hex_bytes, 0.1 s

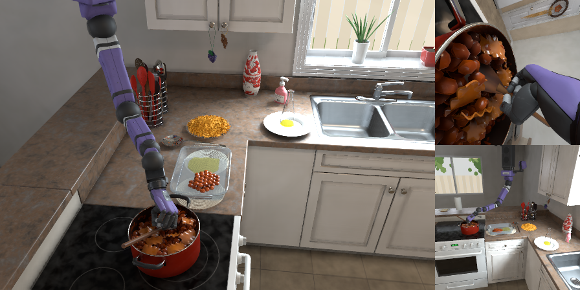R -197 916 857, -35 78 -51, 83 0 -56, 0, tips 18 38 104, 19 56 104, 5 32 95, -10 33 98, -16 32 82. Base. Camera 1032, 0 55 83, 100 0 0

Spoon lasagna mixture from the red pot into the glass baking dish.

7FA8008047F58627E7FEC800800800800800800800800800800800800800800800800800800
